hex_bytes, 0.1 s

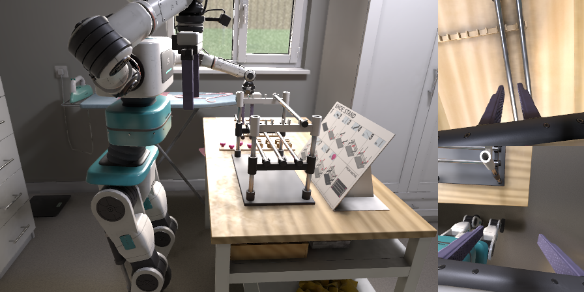R -69 187 818, 0 100 0, -4 0 -100, 128. L 161 511 1669, 0 100 0, -100 0 -4, 31. Base. Camera 553, 1 36 93, 100 -2 0

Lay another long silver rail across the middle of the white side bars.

8008008008008008000007FD80084B81480E800FFC800800800
